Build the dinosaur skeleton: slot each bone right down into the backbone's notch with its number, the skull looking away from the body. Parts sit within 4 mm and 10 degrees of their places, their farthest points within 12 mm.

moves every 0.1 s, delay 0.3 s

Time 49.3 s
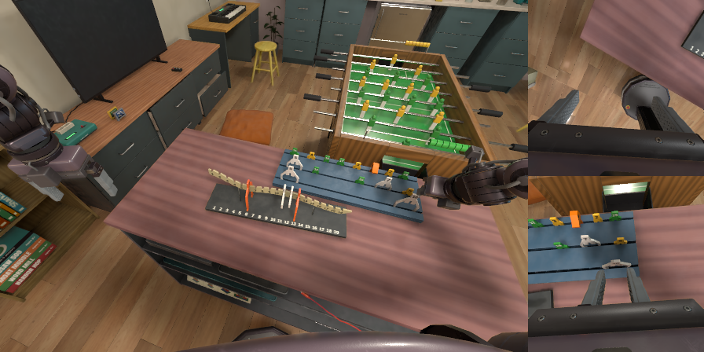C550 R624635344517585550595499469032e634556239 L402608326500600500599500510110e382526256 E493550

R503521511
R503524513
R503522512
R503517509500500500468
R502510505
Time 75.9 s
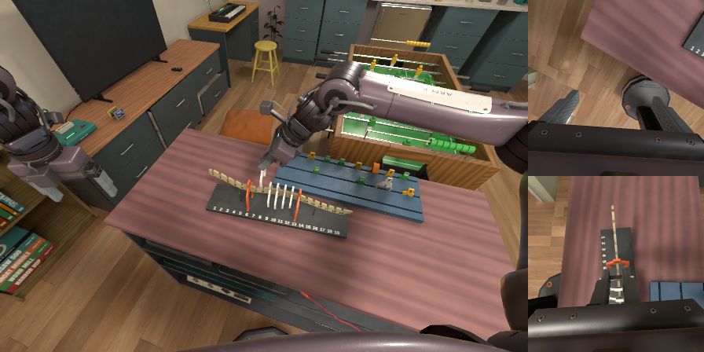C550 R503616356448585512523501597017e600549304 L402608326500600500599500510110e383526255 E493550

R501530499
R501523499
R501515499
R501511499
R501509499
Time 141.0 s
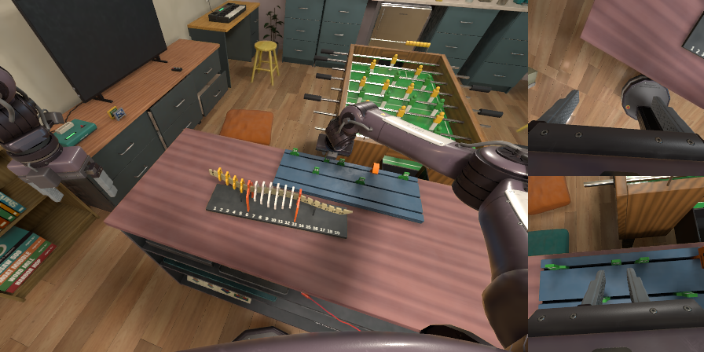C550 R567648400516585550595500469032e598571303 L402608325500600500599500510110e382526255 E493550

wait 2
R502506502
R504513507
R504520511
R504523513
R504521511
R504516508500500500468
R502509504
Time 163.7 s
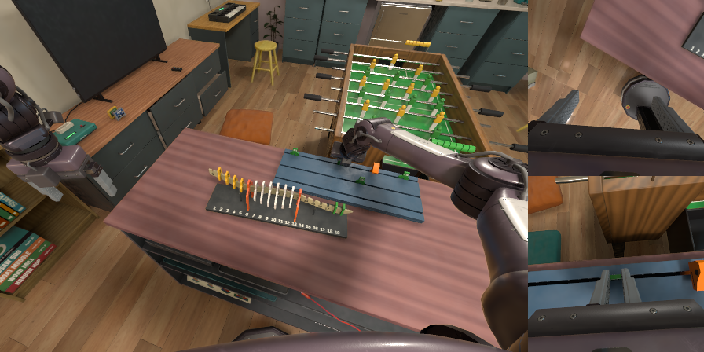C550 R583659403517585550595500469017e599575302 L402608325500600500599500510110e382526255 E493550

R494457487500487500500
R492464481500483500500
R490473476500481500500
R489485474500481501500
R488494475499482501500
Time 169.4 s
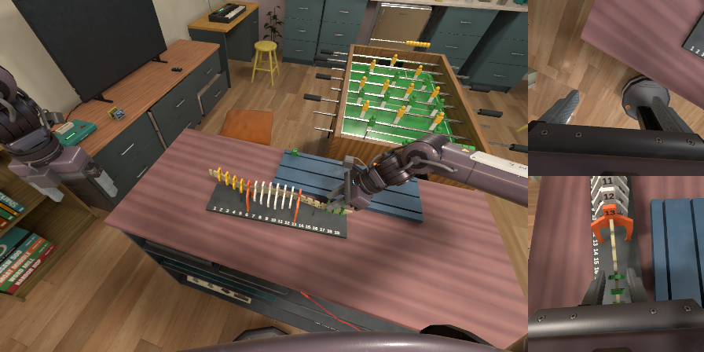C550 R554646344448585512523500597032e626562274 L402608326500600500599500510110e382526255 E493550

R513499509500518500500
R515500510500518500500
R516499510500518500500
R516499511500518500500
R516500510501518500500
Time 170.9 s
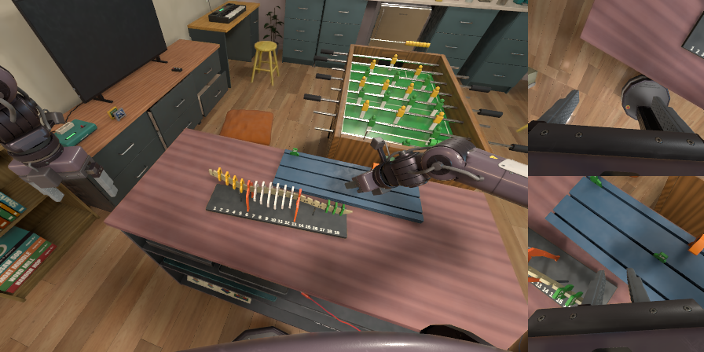C550 R576642360480585548592500538032e630560266 L402608326500600500599500510110e382526255 E493550

R515499510500518500500e495500513
R515501511500518500500
R516503510500518500500
R514507508500518500500
R513510507500517500500
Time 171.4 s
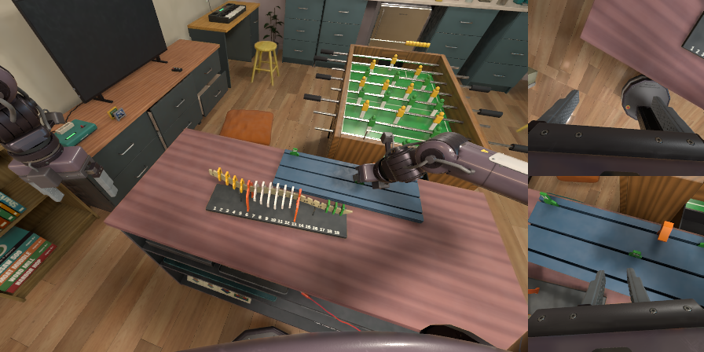C550 R585642366498585553600500504032e628561270 L402608326500600500599500510110e382526255 E493550

R509509505500514500500
R505506502500510499500
R502502500
hold
hold
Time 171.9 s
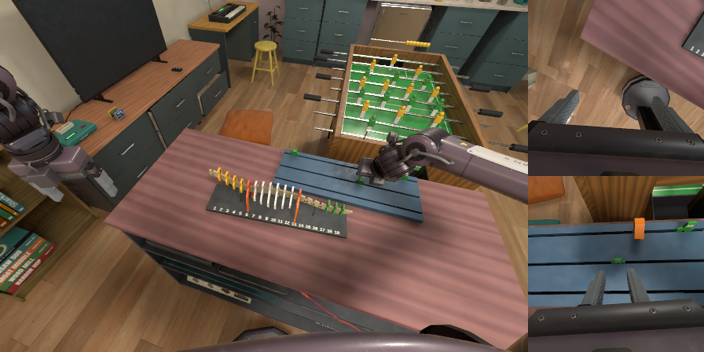C550 R592647371514585550596500472032e625564277 L402608326500600500599500510110e382526255 E493550

hold
R501506503
R502514508
R503521512
R504523513
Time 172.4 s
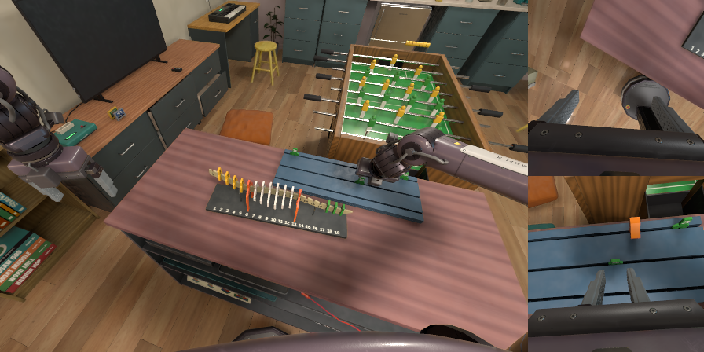C550 R593647371517585550595499468032e624564278 L402608326500600500599500510110e382526255 E493550

R504521512
R504516509501500500468
R502509504
R501504501
hold
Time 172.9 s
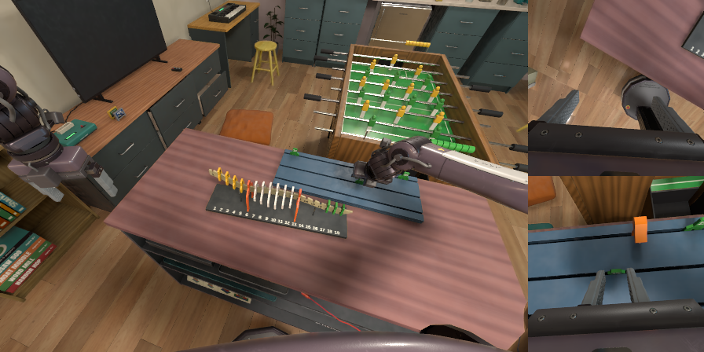C550 R595658378517585550595499468032e620569283 L402608326500600500599500510110e382526255 E493550

R500500499
hold
hold
hold
hold
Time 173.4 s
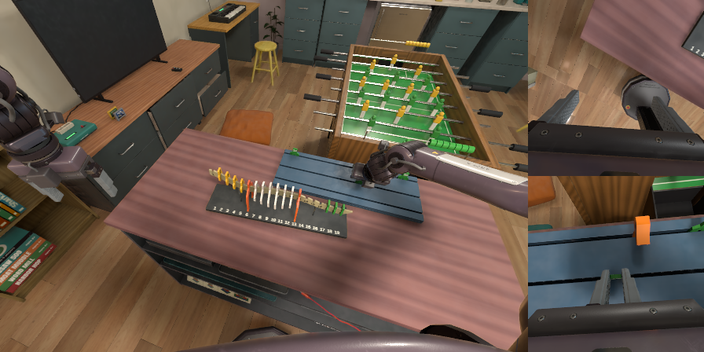C550 R596661379517585550595500468017e619570284 L402608326500600500599500510110e382526255 E493550

R500493500500500501500
R500485499
R500473499
R498462498500498500500
R494456495500492500500
R490457492500486500500
R486462489500483500500
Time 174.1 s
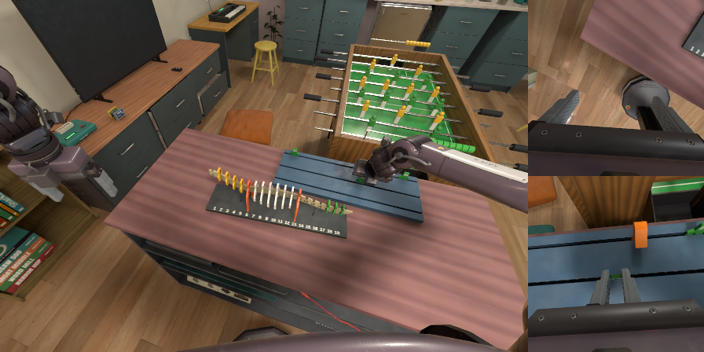C550 R595655379516585550595500468017e620568282 L402608326500600500599500510110e382526255 E493550

R483468487500482500500
R481480485500481500500
R480490486500481500500
R480497485500481500500
R480500485500481500500
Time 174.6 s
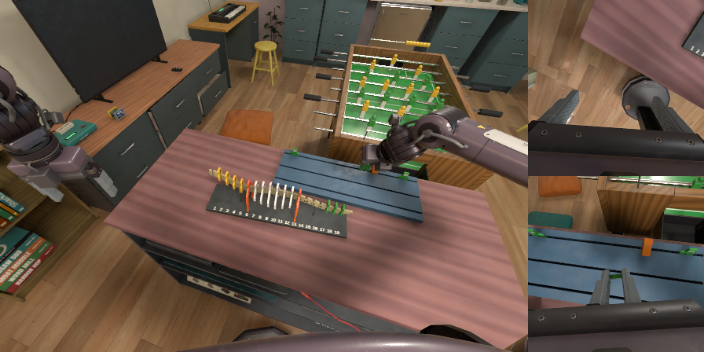C550 R589634375503585553600500493017e626561275 L402608326500600500599500510110e382526255 E493550

R481500484500481501500
R481499484500482501500
R480499485500482500500
R480499485500481500500
R480499485500481500500
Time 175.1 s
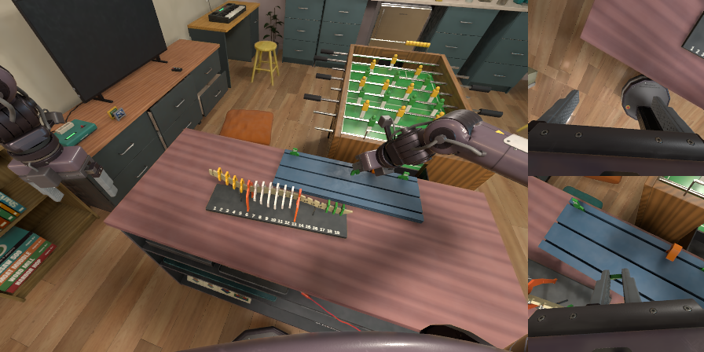C550 R578631367484585551595500530017e629559269 L402608326500600500599500510110e382526255 E493550

R480500484500481500500
R481500484500481500500e499497504
R481499484500482500500
R480498485500482501500
R480500484500481501500
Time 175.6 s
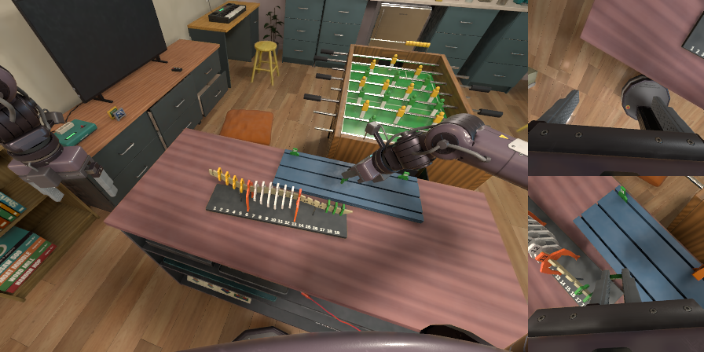C550 R567631359467585542579500562017e629559268 L402608326500600500599500510110e382526255 E493550

R481499485500481500500
R481499485500481500500
R482499486500482500500
R484499487500482500500
R489499490500485500500
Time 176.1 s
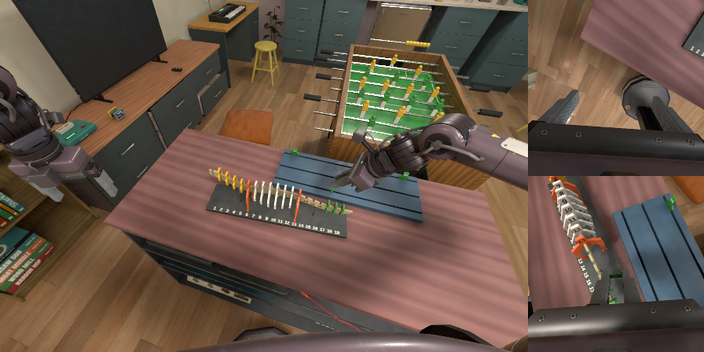C550 R556631351454585527552500586017e628559270 L402608326500600500599500510110e382526255 E493550

R494499493500490500500
R497499496500495500500
hold
hold
R500507498500500500500
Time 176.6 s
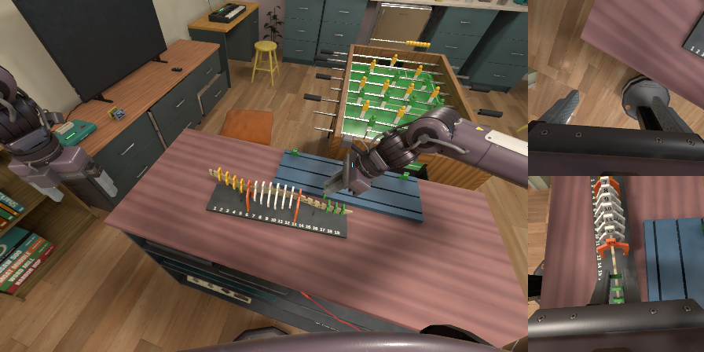C550 R549631346448585513524500597017e626559275 L402608326500600500599500510110e382526255 E493550

R500514498
R500516498
R500516499
R500515499
R500512498
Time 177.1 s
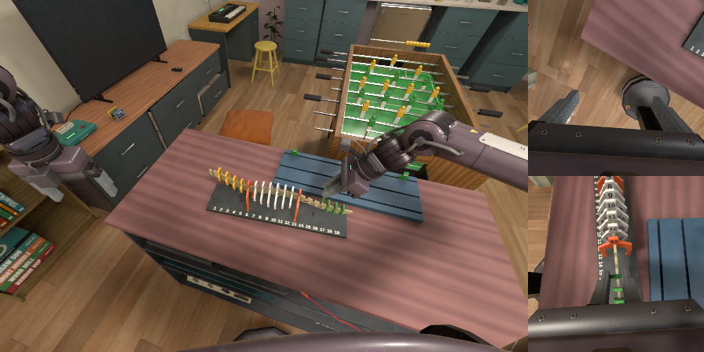C550 R549634345448585512523501597017e626560276 L402608326500600500599500510110e382526255 E493550

R501509498
R501507499
R499506499
R499506499
R500507498
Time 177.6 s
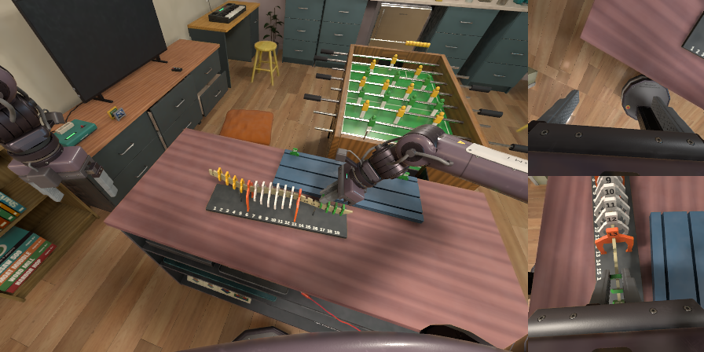C550 R549642345448585512523500597017e625562276 L402608326500600500599500510110e382526255 E493550

R500507498
R500507498
R500506498
hold
hold
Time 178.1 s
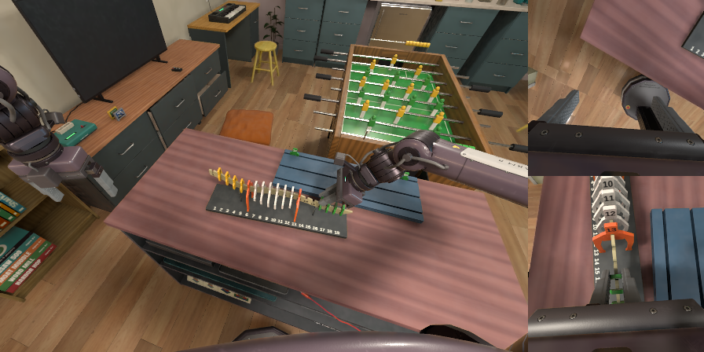C550 R549645345448585512523500597017e625563277 L402608326500600500599500510110e382526255 E493550

hold
R500503498499500499511
R500501498499500499515
hold
hold
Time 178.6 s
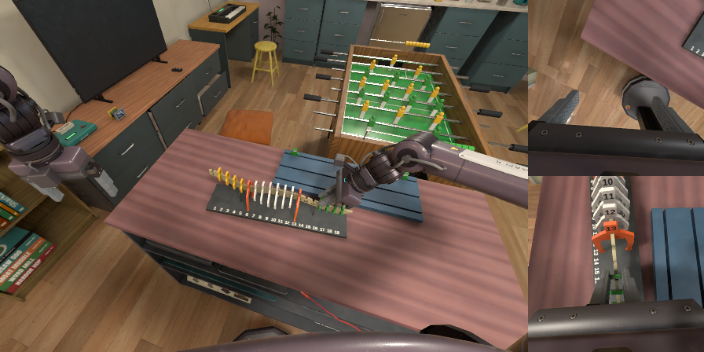C550 R549646346448584513523500597017e625564277 L402608326500600500599500510110e383526256 E493550

hold
R500497499
R500494499
R501490500
R504486501500503500500
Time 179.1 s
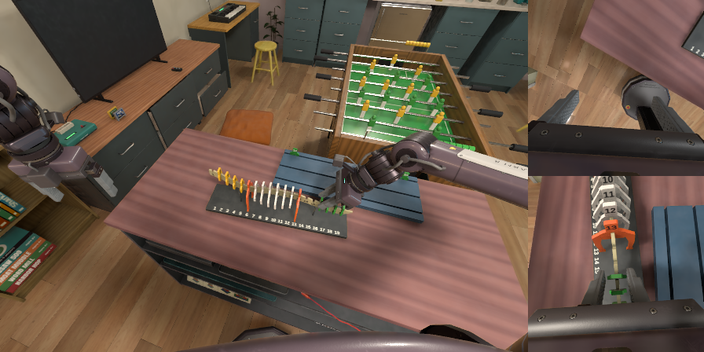C550 R548647345448585512523501597032e624564277 L402608326500600500599500510110e382526255 E493550

R508486502500507500500
R516491505501512500500
R524497508500515500500
R531499510500517500500
R534499512500518500500
